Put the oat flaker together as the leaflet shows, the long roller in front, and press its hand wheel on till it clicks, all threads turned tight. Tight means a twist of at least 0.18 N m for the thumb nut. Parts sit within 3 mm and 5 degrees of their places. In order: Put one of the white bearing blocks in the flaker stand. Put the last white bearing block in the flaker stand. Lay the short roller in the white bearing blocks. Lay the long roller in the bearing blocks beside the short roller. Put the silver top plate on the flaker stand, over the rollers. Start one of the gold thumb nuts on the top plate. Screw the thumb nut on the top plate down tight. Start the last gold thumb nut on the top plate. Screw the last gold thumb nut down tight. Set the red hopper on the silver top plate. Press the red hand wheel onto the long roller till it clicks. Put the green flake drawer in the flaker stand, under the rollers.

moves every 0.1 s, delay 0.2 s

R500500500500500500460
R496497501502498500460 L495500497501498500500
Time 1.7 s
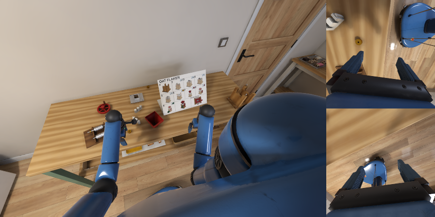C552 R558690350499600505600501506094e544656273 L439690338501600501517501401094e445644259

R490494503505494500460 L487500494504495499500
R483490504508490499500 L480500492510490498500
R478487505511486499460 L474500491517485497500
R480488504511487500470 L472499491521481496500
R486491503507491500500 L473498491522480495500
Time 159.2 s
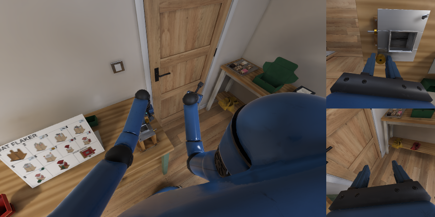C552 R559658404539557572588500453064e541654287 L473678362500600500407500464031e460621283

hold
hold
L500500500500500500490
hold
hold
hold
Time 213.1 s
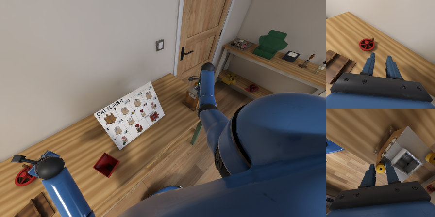C552 R569670415500600500484500599031e555621336 L353657291422557526532500595033e444656218

R500500500500448500500
R500500500500449500500
R500499499500449500500
R500499499500449499500
R500500500500449499500
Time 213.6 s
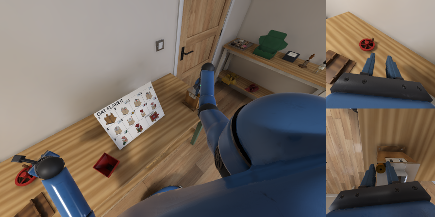C552 R568670415500600500414500551031e555621336 L353657291422557526532500595033e444656218

R500500500500449500500
R500500500500448500500
R500500500500448500500
R500500500500449500500
R500499500500449500500
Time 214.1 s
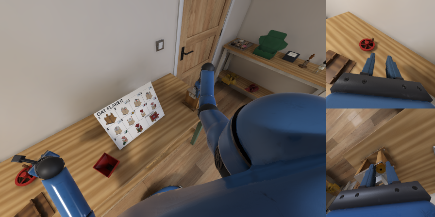C552 R568670415500600501410500457031e555621336 L353657291422557526532500595033e444656218

R500499499500449499500
R500499499500449499500
R500500500500448500500
R500500500500449500500
R501500500500449500500
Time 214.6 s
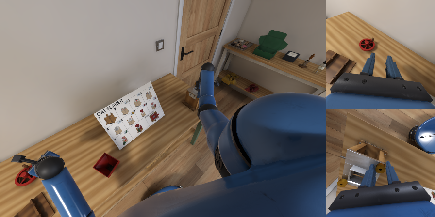C552 R568670415500600500485501401031e555621336 L353657291422557526532500595033e444656218

R500500500500449500500
R500499500500449500500
R500499500500448499500
R500500500500452499500
R500500499500471500500
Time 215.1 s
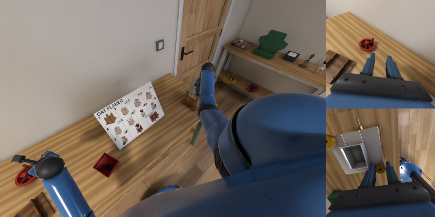C552 R569670415500600500573500432031e555621336 L353657291422557526532500595033e444656218

R500500499500490500500
hold
hold
R500499500500500500489
hold
hold
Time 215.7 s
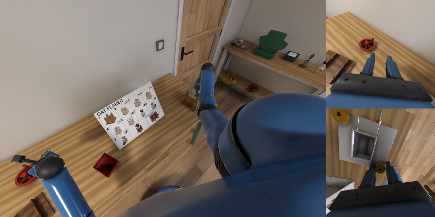C552 R569670415501600500593500463031e555621336 L353657291422557526532500595033e444656218

hold
R501500499500504500500
R501500499500522500500
R501500500500541500492
R500500500500550501500
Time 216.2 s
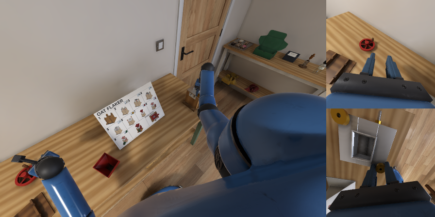C552 R569670415501600500587500450026e555621336 L353657291422557526532500595033e444656218

R501500500500551501500
R501500500500551500500
R501500499500551500500
R501500499501551500500
R501500499501552500500
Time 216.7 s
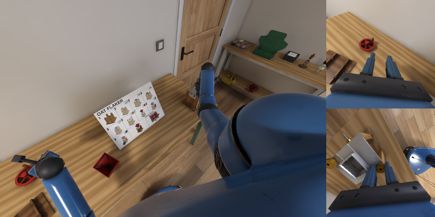C552 R569670415500600500509500400026e555621336 L353657291422557526532500595033e444656218

R501500499500552500500
R501500499500551500500
R501500499500551500500
R501500499500552500500
R501500499500552500500
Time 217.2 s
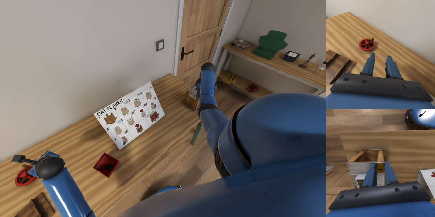C552 R569670415500600500429500429026e555621336 L353657291422557526532500595033e444656218

R501500499500551500500
R501500499500551500500
R501499499500551500500
R501499499500552500500
R501499499500552500500
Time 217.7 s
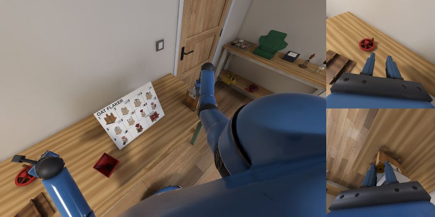C552 R569670415500600500402500519026e555621336 L353657291422557526532500595033e444656218

R501499499500551500500
R501499499501551500500
R501499499501551500500
R501499499500551500500
R501499499500552500500
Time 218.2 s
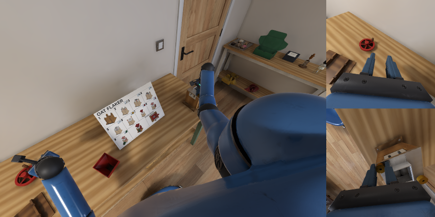C552 R569670414500600500461500592026e555621336 L353657291422557526532500595033e444656218

R501499499500552500500
R501499499500551500500
R501499499500551500500
R501499499500551500500
R501499499500551500500
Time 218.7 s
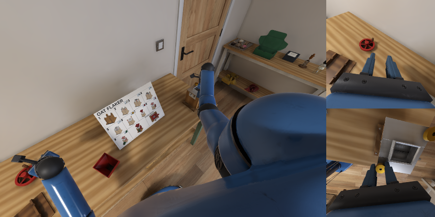C552 R569671414500600500554500584026e555621336 L353657291422557526532500595033e444656218

R501499499500552500500
R501499499501548500500
R501499499501530500500
R501499499500511500500
hold
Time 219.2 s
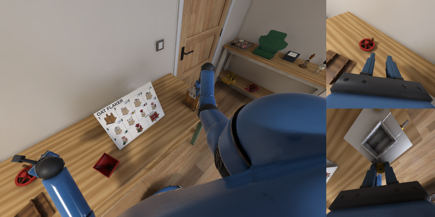C552 R568671414500600500600500509026e555621336 L353657291422557526532500595033e444656218

hold
R501499499500499500510
R501499499500499500505
hold
R500499500
hold
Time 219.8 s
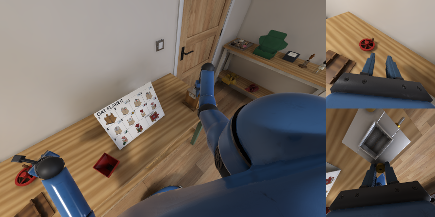C552 R569671414500600500600500504034e555621336 L353657291422557526532500595033e444656218

hold
R500500500500496500500
R500500500500479500500
R500500500500460500500
R500499500500452500500
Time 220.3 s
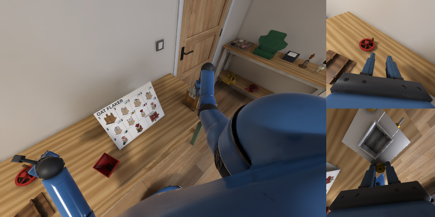C552 R569670415500600500600500507031e555621336 L353657291422557526532500595033e444656218

R500499499500450500500
R500499499500450500500
R500500500500450500500
R500500500500449500500
R500500500500449500500
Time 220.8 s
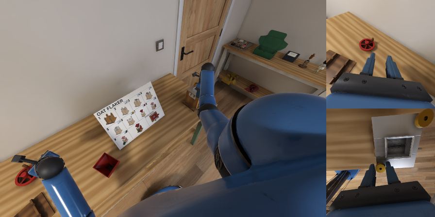C552 R569670414500600500560500580031e555621336 L353657291422557526532500595033e444656218

R500500500500450500500
R500499500500450500500
R500499499500450500500
R500500499500450499500
R500500500500450499500
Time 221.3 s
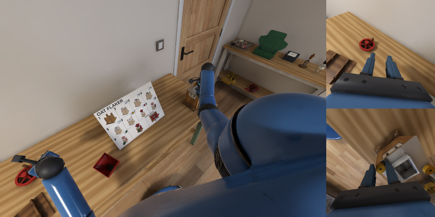C552 R568670415500600500469500595031e555621336 L353657291422557526532500595033e444656218

R500500500500450500500
R500499500500450500500
R500500500500450500500
R500500500500450500500
R500500499500453500500
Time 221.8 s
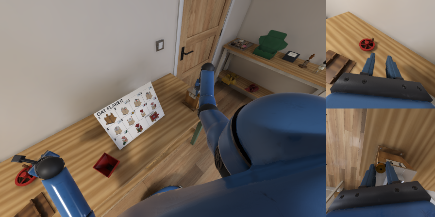C552 R569670415500600501404500530031e555621336 L353657291422557526532500595033e444656218

R500499499500471500500
R500499500500490500500
hold
hold
R500500500500500500490
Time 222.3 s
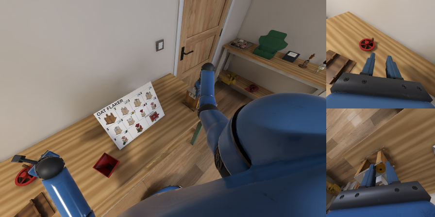C552 R568670415500600501406500466031e555621336 L353657291422557526532500595033e444656218

hold
hold
hold
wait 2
R501500499500504499500
R501500499500521500493
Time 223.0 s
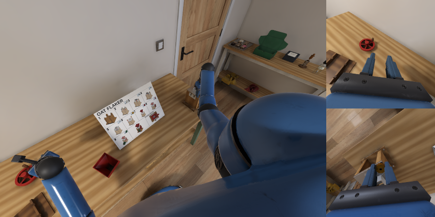C552 R568670415500600501406500466025e555621336 L353657291422557526532500595033e444656218

R501500499500538500504
R500500500500546500500
R500500500500548500500
R501500500500548500500
R501500500500549500500
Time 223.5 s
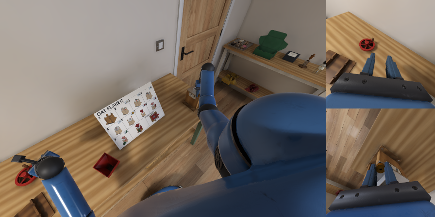C552 R569670415500600501401500514025e555621336 L353657291422557526532500595033e444656218

R501500500500549500500
R501499500500548500500
R501499499500548500500
R501499499500548500500
R501499499500548500500
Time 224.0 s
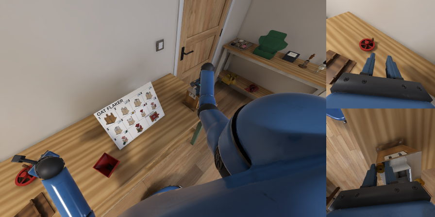C552 R569670415500600500459500591025e555621336 L353657291422557526532500595033e444656218

R501499499500549500500
R501499499501549500500
R500499499501546500500
R500500500500529500490
hold
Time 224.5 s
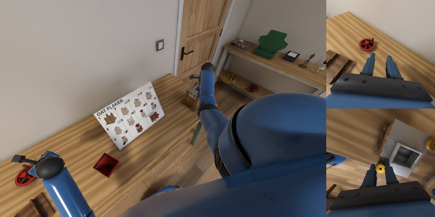C552 R569670414500600500538499592027e555621336 L353657291422557526532500595033e444656218

R500500500500502500500
R500500500500501500504
hold
hold
R499500500500510500500
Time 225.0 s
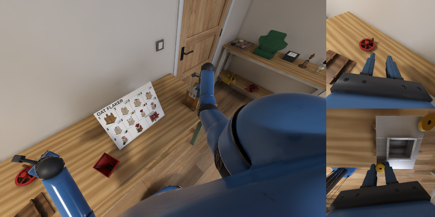C552 R569670414501600500561500579025e555621336 L353657291422557526532500595033e444656218

R499500500500519500500
R500500500500514500500
hold
hold
R500500500500501500504
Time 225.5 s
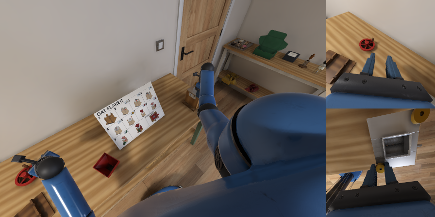C552 R569670414501600500574500567025e555621336 L353657291422557526532500595033e444656218

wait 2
R500500500501501500510
R500500500501501500509
R501500500500501500500
hold
R500499500
hold
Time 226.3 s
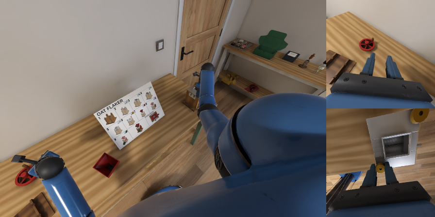C552 R569671415500600500575500567033e555621336 L353657291422557526532500595033e444656218

R500494499
R500483499
R495475496501499500500
R485473492502497500500
R475482487507495501500
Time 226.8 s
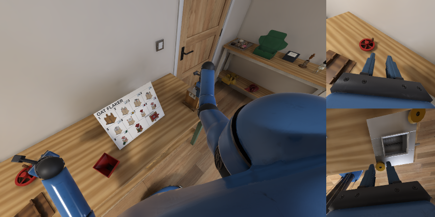C552 R569667414500600500575499566033e555621336 L353657291422557526532500595033e444656218

R467494485514492501500
R464503483520491501500
R464504485526490502500
R466503487530490503500
R467501487532491504500
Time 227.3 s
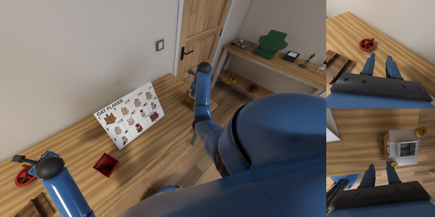C552 R555660408498598521567486573033e548635323 L353657291422557526532500595033e444656218

R466500487532492505500
R464500486532493508500
R462499485531494511500
R461498483528495515500
R461498481524497520500
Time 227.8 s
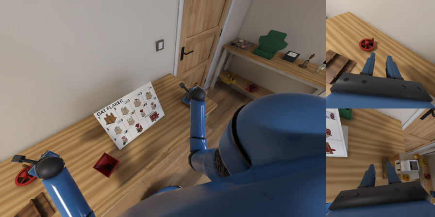C552 R536661400484570570559450564033e543654287 L353657291422557526532500595033e444656218

R463499480519498526500
R467500481513499530500
R472501482506499532500
R476501484501499533500
R478501485497498533500
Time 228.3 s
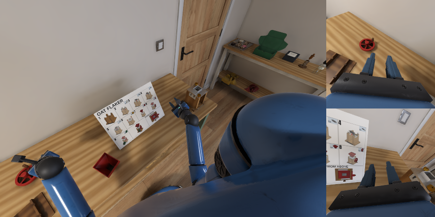C552 R515659390461526588577456547033e543657259 L353657291422557526532500595033e444656218

R479501485494496533500
R478500484492494532500
R476500482491492530500
R470502476490489529500
R465503469491486523500
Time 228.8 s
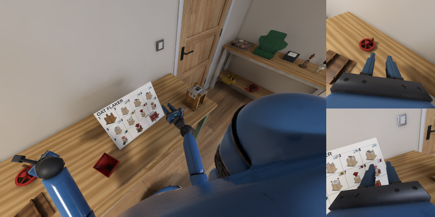C552 R502660380447502585583517552033e545656251 L353657291422557526532500595033e444656218

R459504463496482510500
R457505459502480497500
R460507459509480486500
R464507462513480479500
R469508465515480477500
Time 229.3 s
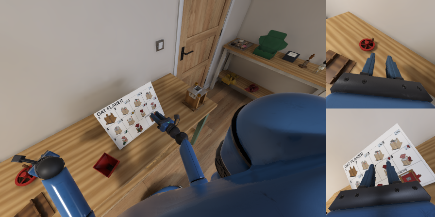C552 R483662363426496568561540569033e547655247 L353657291422557526532500595033e444656218

R473508467515479477500
R475507469515478478500
R477507469514477479500
R478508469513476480500
R479508469511474481500
